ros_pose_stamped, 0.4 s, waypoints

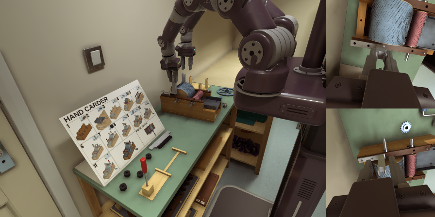R 526 -243 240, -1 0 -100, -100 -10 1, 36. L 511 -61 227, 2 -26 -97, -99 -10 1, 20. Base. Camera -5 752 581, 52 -70 -48, -82 -56 -7
right_pose: {position: {x: 0.5256, y: -0.2428, z: 0.2403}, orientation: {x: 0.740, y: -0.673, z: -0.002, w: 0.005}}
right_gripper: {position: 0.0364}
left_pose: {position: {x: 0.5108, y: -0.0615, z: 0.2266}, orientation: {x: 0.737, y: -0.663, z: 0.094, w: 0.090}}
left_gripper: {position: 0.0204}
base: {forward: 0.0000, left: 0.0000, turn_left: 0.000}

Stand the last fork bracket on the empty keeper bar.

right_pose: {position: {x: 0.5253, y: -0.2429, z: 0.2404}, orientation: {x: 0.740, y: -0.673, z: -0.003, w: 0.005}}
left_pose: {position: {x: 0.5111, y: -0.0639, z: 0.2197}, orientation: {x: 0.737, y: -0.663, z: 0.095, w: 0.091}}
left_gripper: {position: 0.0000}
base: {forward: -0.0001, left: 0.0002, turn_left: 0.000}
